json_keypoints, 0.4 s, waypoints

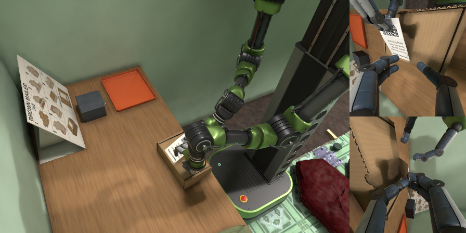R 522 -15 115, 97 8 -22, 22 1 98, 0, tips 0 -5 143, 12 7 146, -12 7 146. L 593 56 118, 4 -56 -83, -6 83 -56, 37, tips 0 28 145, 12 -26 147, -12 -26 146. Base. Camera 915 513 1019, -34 -56 -76, -88 46 5
{"right": {"points": [405.8, -24.5, 141.6, 520.2, -14.9, 105.3, 524.6, -14.7, 124.8], "thumb": [0.0, -4.5, 143.2], "index": [11.5, 6.9, 145.8], "middle": [-11.5, 7.3, 145.6]}, "left": {"points": [588.1, 123.5, 217.7, 591.5, 79.8, 102.5, 595.1, 33.0, 134.3], "thumb": [0.0, 27.7, 145.4], "index": [11.5, -26.2, 146.6], "middle": [-11.5, -26.2, 146.4]}, "base": [0.0, 0.0, 0.000]}

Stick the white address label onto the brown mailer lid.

{"right": {"points": [401.3, -24.5, 133.6, 515.7, -14.8, 97.3, 520.2, -14.6, 116.8], "thumb": [0.0, 6.8, 137.8], "index": [11.5, -7.7, 138.6], "middle": [-11.5, -8.3, 137.7]}, "left": {"points": [595.5, 63.0, 207.7, 599.3, 19.1, 92.6, 602.8, -27.4, 124.2], "thumb": [0.0, 27.8, 145.4], "index": [11.5, -25.4, 146.9], "middle": [-11.5, -25.7, 146.8]}, "base": [0.1, -0.3, -0.001]}
